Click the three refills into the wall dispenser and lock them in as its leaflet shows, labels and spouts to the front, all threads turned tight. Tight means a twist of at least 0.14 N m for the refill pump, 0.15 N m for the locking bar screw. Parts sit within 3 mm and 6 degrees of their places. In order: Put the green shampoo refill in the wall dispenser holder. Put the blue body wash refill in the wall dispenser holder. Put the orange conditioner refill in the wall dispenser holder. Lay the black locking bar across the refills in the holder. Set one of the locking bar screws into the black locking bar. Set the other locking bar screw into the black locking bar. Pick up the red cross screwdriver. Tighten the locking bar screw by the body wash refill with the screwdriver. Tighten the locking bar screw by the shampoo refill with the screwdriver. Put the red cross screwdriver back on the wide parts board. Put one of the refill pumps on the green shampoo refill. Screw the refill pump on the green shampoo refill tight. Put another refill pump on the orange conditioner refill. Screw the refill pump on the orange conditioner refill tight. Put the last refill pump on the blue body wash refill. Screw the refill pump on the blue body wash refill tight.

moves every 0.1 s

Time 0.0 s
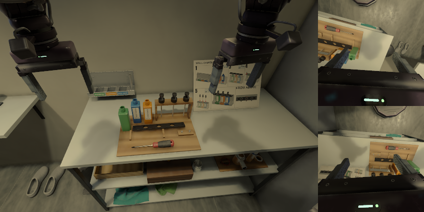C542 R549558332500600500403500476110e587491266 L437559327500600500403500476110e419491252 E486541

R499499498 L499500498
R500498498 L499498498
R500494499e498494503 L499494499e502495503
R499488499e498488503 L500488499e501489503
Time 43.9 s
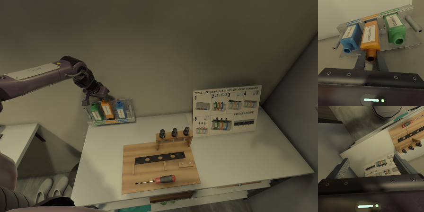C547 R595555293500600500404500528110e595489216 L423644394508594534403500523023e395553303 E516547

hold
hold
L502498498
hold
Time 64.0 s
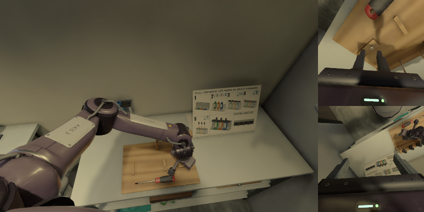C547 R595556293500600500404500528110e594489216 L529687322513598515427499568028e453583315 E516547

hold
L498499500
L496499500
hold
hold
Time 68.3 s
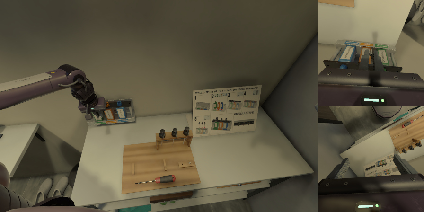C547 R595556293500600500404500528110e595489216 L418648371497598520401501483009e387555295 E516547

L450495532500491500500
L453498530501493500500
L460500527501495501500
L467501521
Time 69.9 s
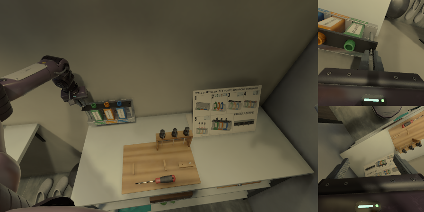C547 R595556293500600500404500528110e595489216 L391649389494598520404500471009e396558304 E516547

hold
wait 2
L501500498
L501501498501501501500
L501503498
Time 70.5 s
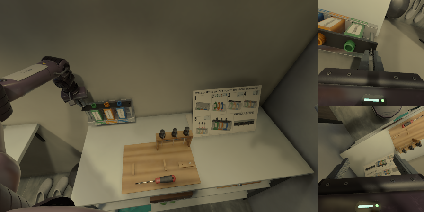C547 R595556293500600500404500528110e595489216 L391649389494598520404500471009e396558304 E516547

L500503498500500500500
L501503498
L501504498
L501504498
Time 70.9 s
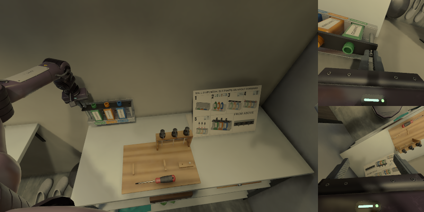C547 R595556293500600500404500528110e595489216 L391652389494598520404500471009e397559304 E516547

L501503498
L501501498
hold
hold
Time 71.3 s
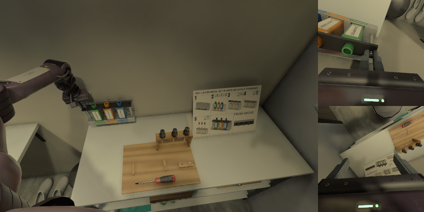C547 R595556293500600500404500528110e595489216 L391652389494598520404500471009e397559305 E516547

L501501498500502500500
L501500498500510500500
L501500497500519500500
L501497498500528500500
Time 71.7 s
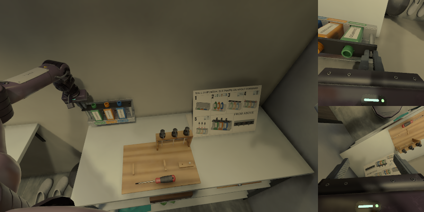C548 R595556293500600500404500528110e595489216 L391653389497598521401500486009e396559304 E516547

L501498498500536500500e505496504
L501498498501539500500
L501498498501538500500
L502497498500532500500
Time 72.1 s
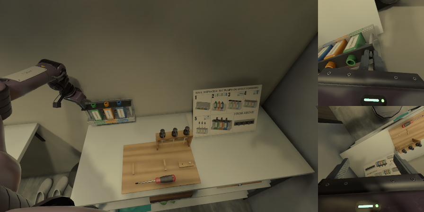C547 R595555293500600500404500528110e595489216 L391652389509598519409500541009e398557306 E516547

L502497498501526500500
L502497498501515500500
hold
hold
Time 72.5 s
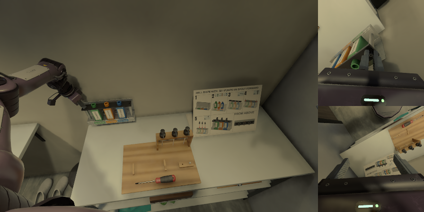C548 R595555293500600500404500528110e595489216 L391652389513598516421500562009e401557307 E516547

hold
L501498497
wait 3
L502498498500500500519
hold
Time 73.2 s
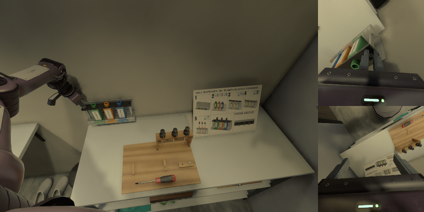C548 R595555293500600500404500528110e595489216 L391652389513598516421500562009e401557308 E516547

hold
hold
hold
hold
hold
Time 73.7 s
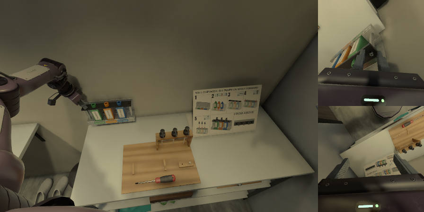C547 R595555293500600500404500528110e594489216 L391652389513598516421500562028e401557308 E516547

L500499497
hold
hold
hold
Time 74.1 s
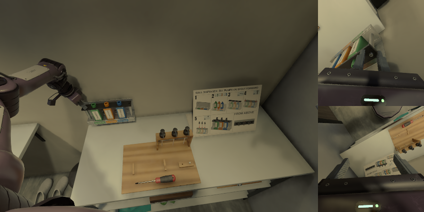C547 R595555293500600500404500528110e595489216 L391652389513598516421500562028e401557308 E516547

L500487496
L501477493
L511479485
L524486477
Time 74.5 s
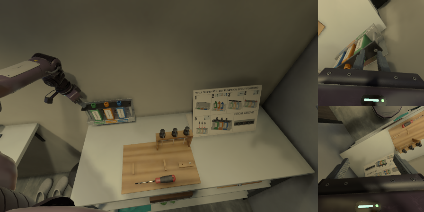C548 R595555293500600500404500528110e595489216 L394645385513598516421500562028e395553303 E516547

L538494471
L549502467500499500500
L553507466500498500500
L554510466500498500500e493500491
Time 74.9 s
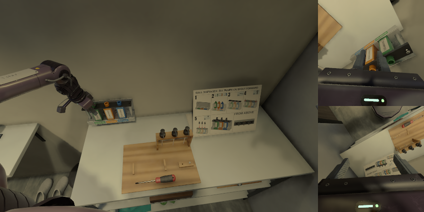C547 R595555293500600500404500528110e595489217 L415646371512598517420499560028e385552293 E516547

L554511467500497500500
L554511468500497499500
L554512469499497499500
L554512470499497500500
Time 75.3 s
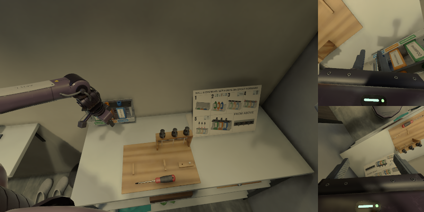C547 R595555293500600500404500528110e595489217 L439652358511598517417500556028e385554293 E516547

L555512471500496500500e516503520
L554513472500496500500
L554513474500497500500
L555514474500497500500
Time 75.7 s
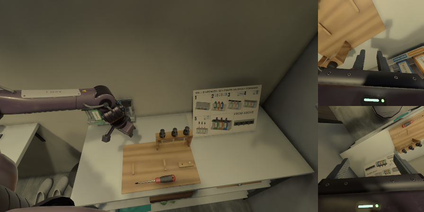C547 R595555293500600500404500528110e594489217 L463658346510598518414499551028e394556303 E516547

L556514475500496499500e539511529
L556515476500496499500
L555515479500496500500
L556516480500496500500
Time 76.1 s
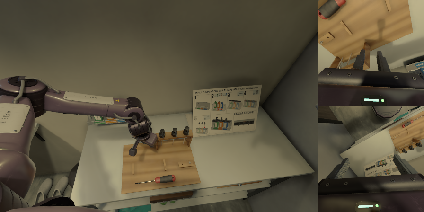C547 R595555293500600500404500528110e594489216 L488665336509598518411500546028e412563314 E516547

L556517481500497500500e556518518
L556517482500497500500e558517513
L556517483501497500500e559520506
L556518484501497500500e558521500
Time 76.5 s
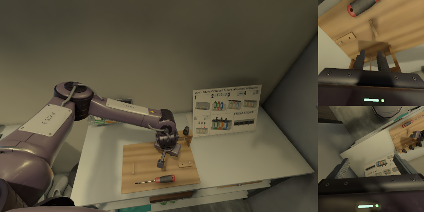C547 R595555293500600500404500528110e594489216 L513674328508598519409499541028e437571320 E516547

L554519486500498500500e557520494
L551519488500499499500e553517490
L543517491
L533515493
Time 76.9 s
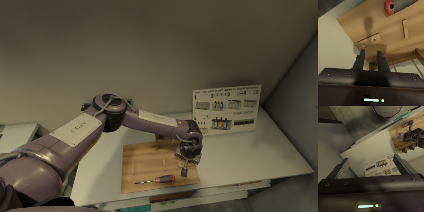C547 R595555293500600500404500528110e593489216 L534682324507598519408499539028e460579316 E516547

L521513496
L511510498
L504505499
L500501499
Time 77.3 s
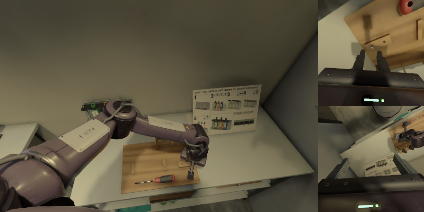C547 R595555293500600500404500528110e593489217 L539686323508598519408500539028e467582312 E516547

hold
hold
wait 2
L498499500500499500500
L497499500
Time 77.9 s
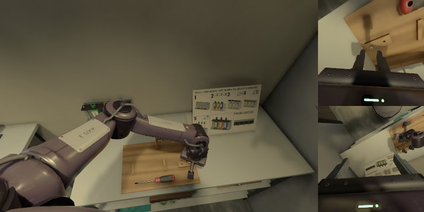C547 R595555293500600500404500528110e593489217 L539686323508598519408500539028e467583312 E516547

L497500500500500500500
hold
hold
L498504500
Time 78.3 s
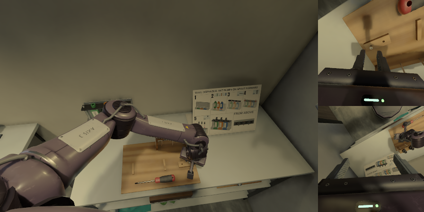C547 R595555293500600500404500528110e593489217 L539686324508598519408500539028e467583312 E516547

L499509501
L500513502
L500515503
L499514502
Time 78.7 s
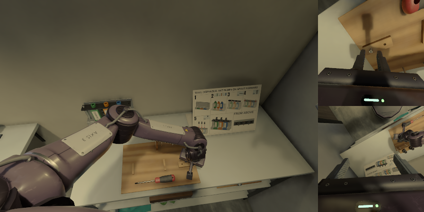C547 R595555293500600500404500528110e593489216 L539693325508598519408499539028e469585310 E516547

L499510502500500499472
L500507501
L499505500
hold
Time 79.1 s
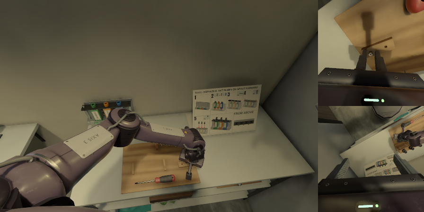C547 R595555293500600500404500528110e593489216 L539696326508598519408500539012e469587309 E516547

hold
hold
hold
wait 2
L499487499e501492504
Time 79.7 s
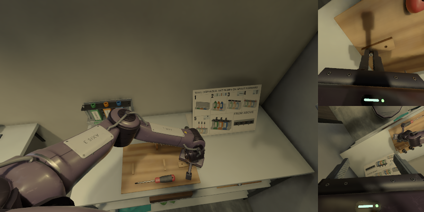C547 R595555293500600500404500528110e593489216 L539695325508598519408500539009e469587309 E516547

L497474499e495485510
L488463499e484480516
L478455498
L467452500
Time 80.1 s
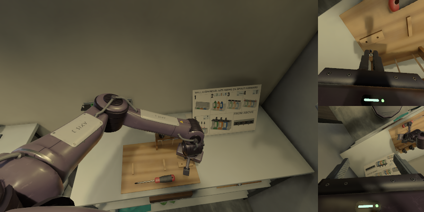C547 R595555293500600500404500528110e593489216 L533678325509598519408501539009e461579316 E516547

L457454503
L452458509
L451462514e452474507
L450466521500498501500e453476502
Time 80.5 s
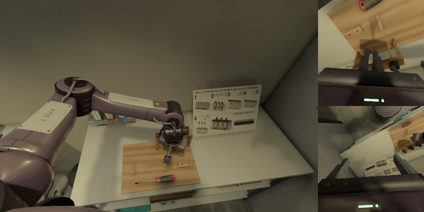C547 R595555293500600500404500528110e594489216 L513660330509598520408500539009e440568321 E516547

L450470527499495501500e455480497
L451474534499490500500e458481494
L453477538500486500500
L455480541500484500500
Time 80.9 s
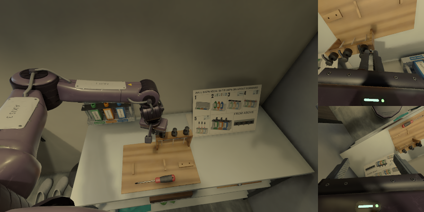C547 R595555293500600500404500528110e594489216 L492649346505598520403501523009e421560318 E516547

L457483544500483501500
L459485546500482501500
L460487548501482500500e494492498
L461490549501483500500e499493500
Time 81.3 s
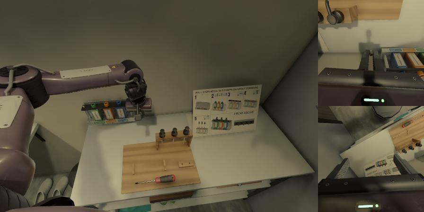C547 R595555293500600500404500528110e594489216 L474643368499598520400500496009e414556316 E516547

L462493550501483500500e508496504
L464497549500484500500
L467500546500487501500
L473505539501492501500
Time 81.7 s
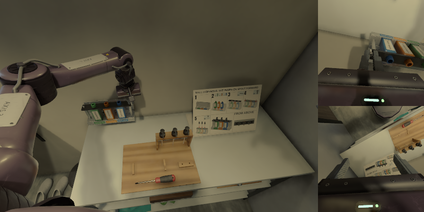C547 R595555293500600500404500528110e594489216 L459642389495598519403500474009e419555318 E516547

L479510530501496500500
L487512518501498500500
L494511507
L499506501
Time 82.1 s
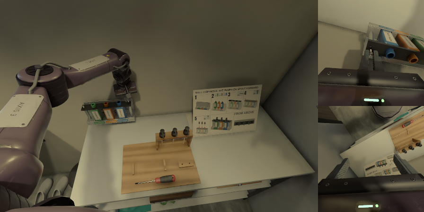C548 R595555293500600500404500528110e594489216 L454647397494598520404500471009e425558319 E516547

hold
hold
hold
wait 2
L500500498
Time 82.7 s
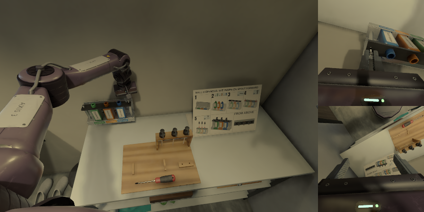C548 R595555293500600500404500528110e594489216 L454647397494598520404500471009e425558320 E516547

L501500497
hold
hold
hold
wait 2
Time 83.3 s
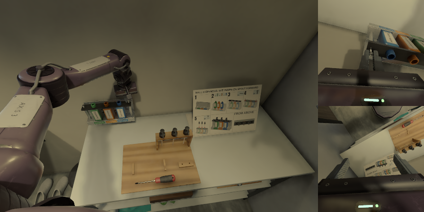C548 R595555293500600500404500528110e594489216 L454648397494598520404500471009e425559320 E516547

L500501498
L500503498
L500504498
L500504498
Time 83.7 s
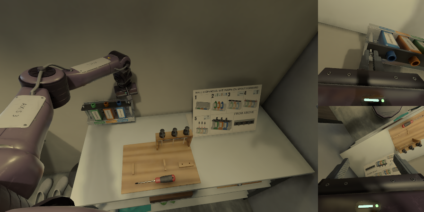C548 R595555293500600500404500528110e594489216 L454649397494598520404500471009e425559320 E516547

L500504498
L500504498
L500504498
L500503498
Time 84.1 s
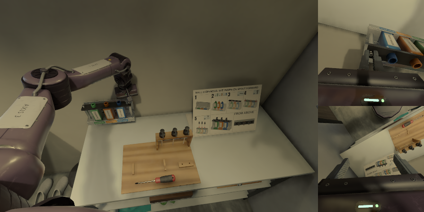C548 R595555293500600500404500528110e594489216 L454652397494598520404500471009e426560320 E516547

hold
hold
L500499497500509500500
L500499497500520500500
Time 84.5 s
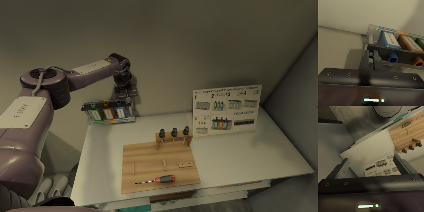C548 R595555293500600500404500528110e594489216 L454652397496598521402500481009e425560319 E516547

L500499498500529500500e494494498
L500499497500536500500
L500499497500538500500
L500499497500537500500
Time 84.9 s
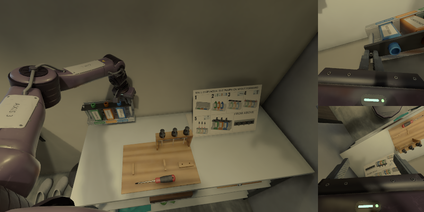C548 R595555293500600500404500528110e594489216 L454652397507598520406500534009e421558318 E516547

L500499497500533500500
L500499497500526500500
L500499498499515500500
hold
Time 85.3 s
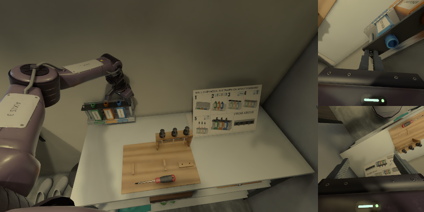C548 R595555293500600500404500528110e594489216 L454652397513598516421500562009e421557318 E516547

hold
hold
L500499498500500500519
hold
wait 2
